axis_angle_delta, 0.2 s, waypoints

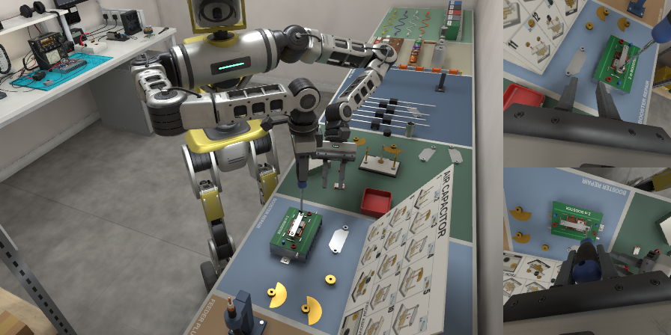R 416 65 214, 0 0 -100, -94 35 0, 33. L 397 172 112, 58 -40 -71, -57 -82 0, 32. Base. Camera 1045 -276 772, -76 25 -60, 37 93 -7

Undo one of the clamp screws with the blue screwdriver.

right position: 0.0 0.0 -0.3; rotation: 0.00 0.00 1.00 28.5; gripper: 2.3
left position: 0.0 0.0 0.0
base: 0.0 0.0 0.0
